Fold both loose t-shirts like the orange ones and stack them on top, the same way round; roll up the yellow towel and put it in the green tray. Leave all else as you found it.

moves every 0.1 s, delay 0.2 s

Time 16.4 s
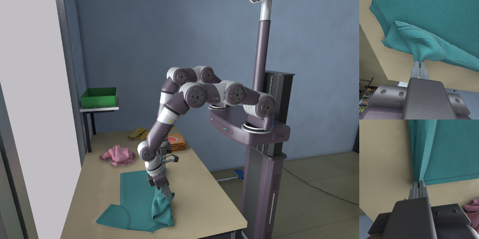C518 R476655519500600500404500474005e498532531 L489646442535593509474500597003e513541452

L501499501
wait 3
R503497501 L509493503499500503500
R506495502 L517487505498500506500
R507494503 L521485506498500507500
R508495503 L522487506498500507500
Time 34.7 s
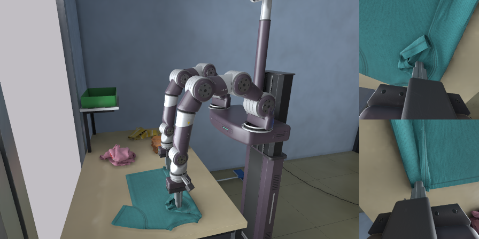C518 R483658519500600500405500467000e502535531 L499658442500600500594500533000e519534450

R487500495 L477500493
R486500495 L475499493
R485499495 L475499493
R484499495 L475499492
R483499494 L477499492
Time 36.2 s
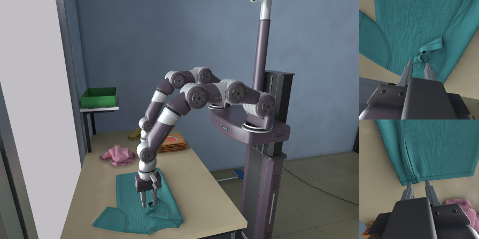C518 R456648513500600500405500467032e495536534 L469648433500600500594500533032e514540450

hold
hold
hold
hold
R512504500500500500489 L518504505500500500493
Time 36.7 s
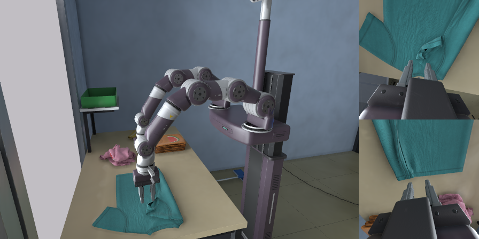C518 R452643514500600500405500467032e495534535 L468643432501600500594499533032e515537450

R523509498500500500479 L534509508500500500487
R526511498 L539511508
R524511498500500500468 L535511507500500500493
R519511499 L527511506500500500500
R515512499 L521511506
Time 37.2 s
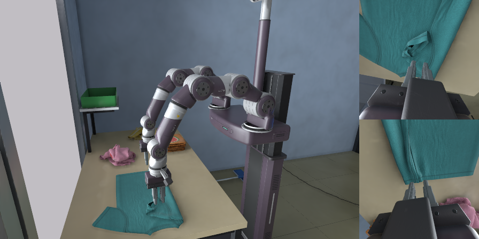C518 R461647513500600500405500467008e497534533 L481647435500600500594500533012e517533450

R511513499 L515512504
R509513500 L511513502
R507513500 L508513502
R506513499 L507512502
R506511500 L506509502
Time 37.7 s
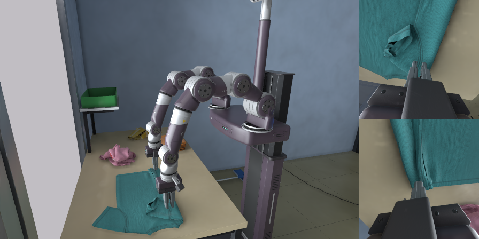C518 R467655512500600500405500468000e498537530 L490654436500600500594500533012e519534449

R506506501 L507506502
R508503503 L509503504
R510500504 L511500505
R512499506 L514499506
R513500506 L515499507
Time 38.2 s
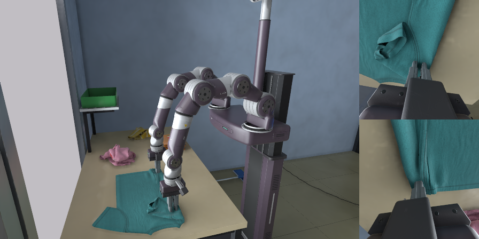C518 R470659512500600500405500468000e498540529 L494658437500600500594500533012e519537448

R515500507 L517499508
R517499508 L518499508
R517499508 L519499508
R517500507 L519499508
R517500507 L519499509
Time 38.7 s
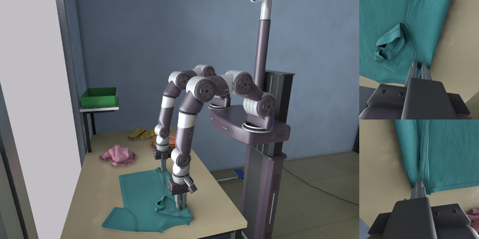C518 R478659515500600500405500468000e501537529 L503658441500600500594500533012e520534449

R517500508 L518499508
R516500508 L518499508
R514499507 L515499507
R512499506 L513500507
R511500505e500499500 L511499506e506500503
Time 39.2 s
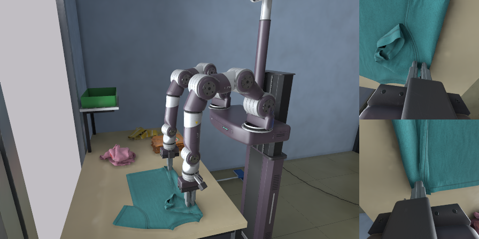C518 R486659519500600500405500468000e503535529 L512658445500600500594500533012e522532449

R507500504 L509499505
R505498504500500500510 L505498503500500500504
R500492503 L500492501
R496485502500500500510 L497485500500500500504
R492478502 L493479499
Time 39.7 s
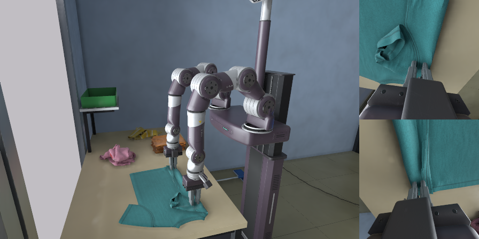C518 R490658521500600500405500467010e504532530 L516657447500600500594500533016e524531450

R490476503500500499503 L490476498500500500503
R488479504 L486479496
R486484506500500500503e500493505 L482484494500500500504e494489500
R483486507 L475486492
R481488509500500500503 L471488490500500500503
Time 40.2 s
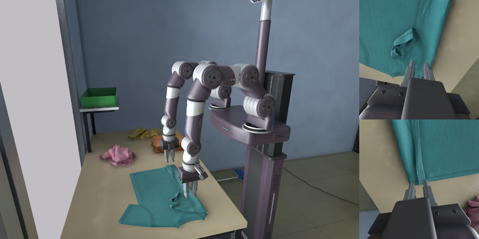C518 R485648522500600500405500468026e504525533 L510647445500600500594500533027e526523452

R478489510 L466489488
R476489511500500500503 L461489487500500500504
R474492513 L456491485
R474495513 L457494485
R483497508 L472497490
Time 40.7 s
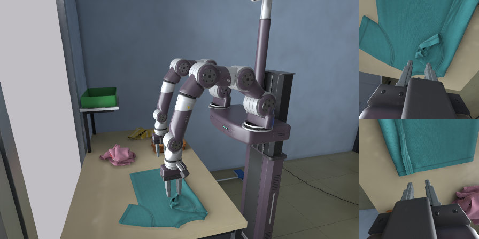C518 R473642527500600499405500467032e502522540 L492641439501600500594499533034e522522451

L491498497
hold
hold
R501499501
hold
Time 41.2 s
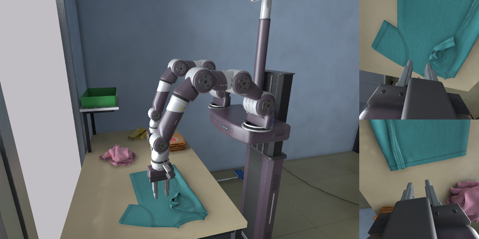C518 R467641530500600500405500467032e499522543 L482640436500600500594499533034e519526451

L500500500
R500500500 L500501500
hold
hold
hold
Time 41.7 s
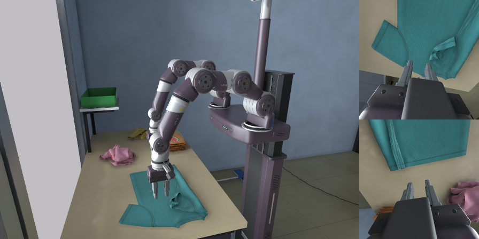C518 R467641530500600500405500467032e499523543 L482641435500600500594500533034e519527450

B504500500
B514500500
B528501500
B539501500
B545501501
B546501501
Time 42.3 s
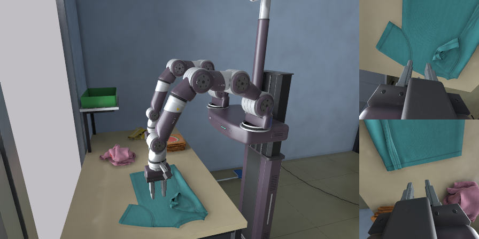C518 R462640529500600500405500467032e493523541 L477640434500600500594500533034e513527449

B540501500
B529501500
B515500500
R505497502
hold
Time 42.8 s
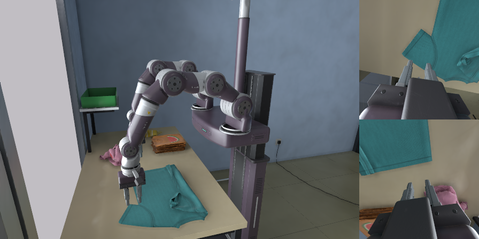C518 R439642521501600500406501467032e473522534 L455642427501600500594499533034e493527442

hold
hold
hold
hold
hold
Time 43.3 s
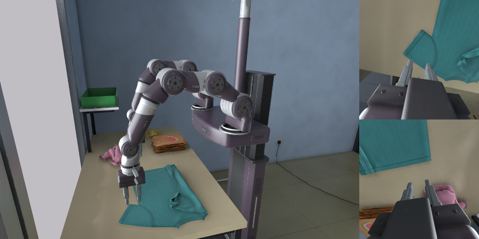C518 R440641522500600500406500467032e471523534 L455641427500600500594500533034e492527442

hold
hold
R500505494 L497505499500498500500
R499511487500499500500 L493511498500496500500
R498514484 L492514498500495500500
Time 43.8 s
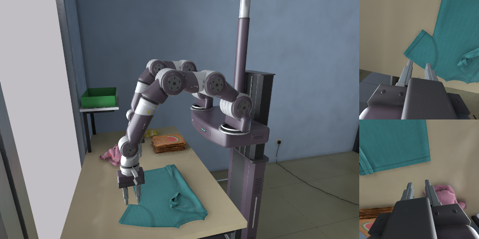C518 R440641522500600500406500467032e471523534 L455641427500600500594500533034e492527442

R498513485 L493514498500494500500
R500513485 L493513498500494501500
R500513485500499501500 L493512498500495501500
R499513485 L493512498500495501500
R499513485500499500500 L492513498499495501500
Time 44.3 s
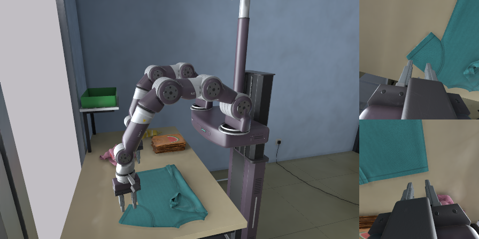C518 R438648514501600500406501466032e470530529 L450648426501600500591499542034e489535441

R499513486499499500500 L492513498499494500500
R499512487 L494513499500495500500
R500507492 L497507500500497501500
R500501497500499501500 L499501500
R501499500
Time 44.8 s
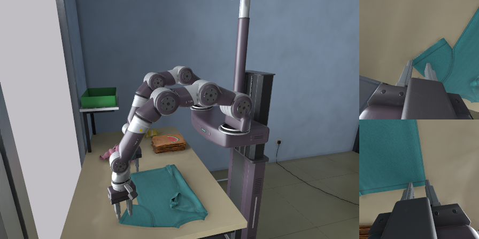C518 R437656506501600500406501465032e469539523 L446656424501600500586499551034e487545441

R501499501500500500500
L501499501
hold
hold
R501502501 L501501500
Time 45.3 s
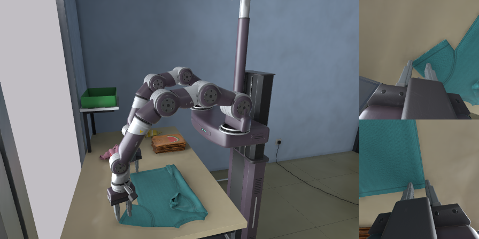C518 R437656505500600500407500464032e469540523 L445656424500600500586500552034e487545441

R501505502 L501504500
R501506502 L501506499
R501507502 L501506499
R502507502 L501506500
R502506502500500500493 L501506500500500500494
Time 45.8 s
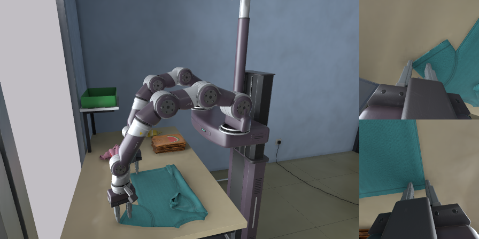C518 R437658505500600500407500464032e469541523 L445658424500600500586500551034e487547440

R502503502
R503503502500500500490 L502503501500500500495
R502503502 L503503502
R502503502500500500495 L503503502500500500494
R503503502 L504503502
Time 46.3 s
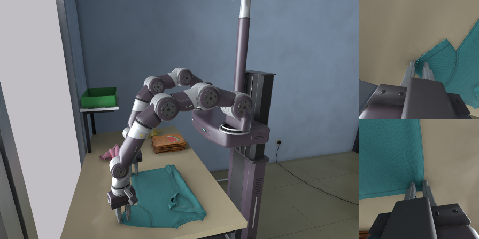C518 R438660506500600500407500464020e469543523 L446660424500600500586500551023e487549440

R503503502500500500495 L504503502500500500494
R504503502 L504503502
R503503502500500500497 L504503502500500500497
R504503502
R504503502500500500495 L504503502500500499495
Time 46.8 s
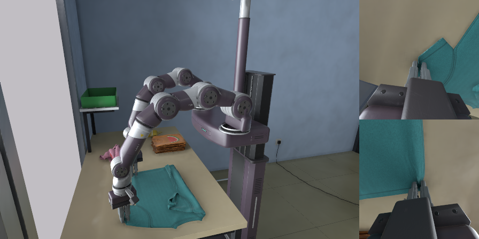C518 R438660506500600500407500464011e469542523 L446660424499600500586500551011e487548440

R504503502
R504503502 L504503502
hold
hold
hold
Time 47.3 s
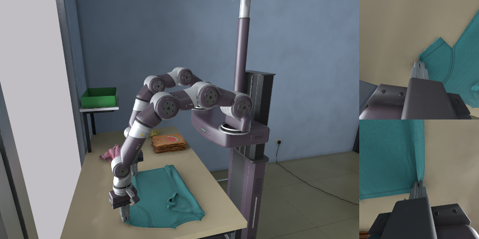C518 R439660506500600500407500464003e469542523 L447660424500600500586500551003e487548440

L503501502
R503498502 L505492502
R504494502 L506482503
R504491502 L508477504
R504491502 L511477505
R505492503 L515478506
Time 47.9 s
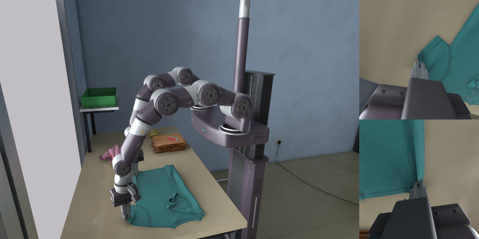C518 R440659506500600500407500464003e470540523 L448657425500600500586500551003e488543440

R506493503 L517480507
R506494503 L520482508
R507494503 L523484510
R508494504 L526486511
R509495504 L527488511
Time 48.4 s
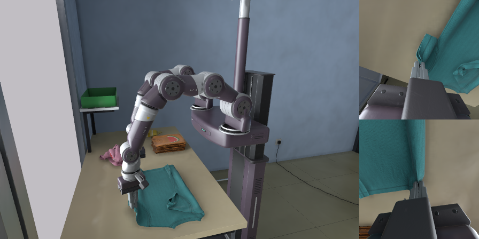C518 R442655507500600500407500464003e471536523 L456646428500600500586500551003e491530442

R509496504 L529490512
R510497504 L530492513
R510498504 L531495513
R509498504 L531497512
R509499505 L531499512
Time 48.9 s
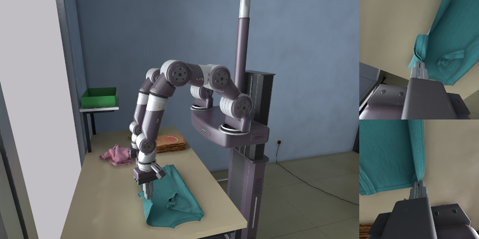C518 R447653509500600500407500465003e473533524 L471640434500600500586500551003e497519444

R510499505 L530501513
R509500504 L529504512
R509501504 L528506511
R508502503 L527509511
R508502503 L524510510
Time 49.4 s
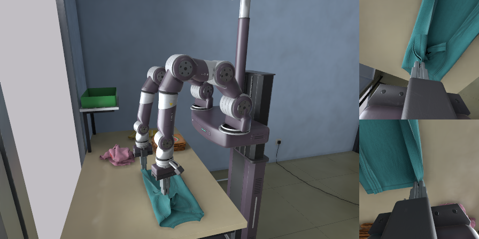C518 R452653511500600500407500464003e474531524 L489641440500600500586500551003e502515446

R507502503 L521512509
R506503503 L518513508
R505504502 L516514507
R504504502 L513515505
R503504502 L509516503
